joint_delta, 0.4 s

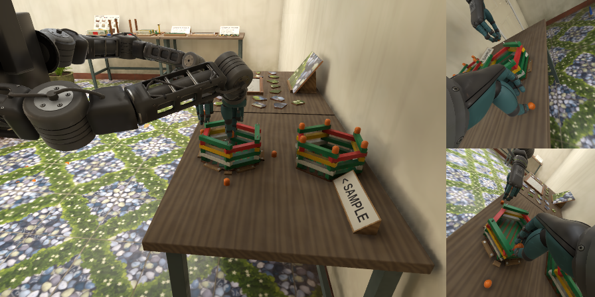R joints 80 0 -65 42 93 -75 -53, 639 79 936, 0 -1 -100, 0 100 -1, 9, tips 15 35 124, 24 57 125, 6 61 125, -10 43 56. L joints 63 76 -71 103 107 -55 -44, 505 334 865, 0 -1 -100, -50 87 0, 29, tips 14 -25 124, 24 -69 126, 6 -69 125, -10 -40 66. Torso joints 267. Base. Camera 703 -651 1280, -10 87 -48, 99 11 -1

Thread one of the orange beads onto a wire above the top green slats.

R490516497532496505514491t501514495i499494498m500492496r500500500 L483496494492499516484501t500500500i500499500m500500500r500500500 B500500500
